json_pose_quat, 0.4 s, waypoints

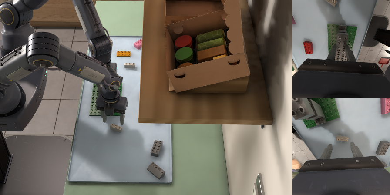R 481 -176 71, 1 0 -100, 98 -19 1, 59. L 435 -31 104, 0 0 -100, -100 -2 0, 30. Base. Camera 646 -1363 1449, -2 69 -72, 100 2 -1
{"right": {"position": [0.481, -0.176, 0.071], "rotation": [0.001, 0.771, 0.637, 0.002], "gripper": 0.059}, "left": {"position": [0.435, -0.031, 0.104], "rotation": [0.002, 0.713, -0.701, 0.000], "gripper": 0.030}, "base": [0.000, 0.000, 0.000]}

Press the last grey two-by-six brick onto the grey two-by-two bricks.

{"left": {"position": [0.435, -0.032, 0.097], "rotation": [0.002, 0.710, -0.704, -0.001], "gripper": 0.000}}
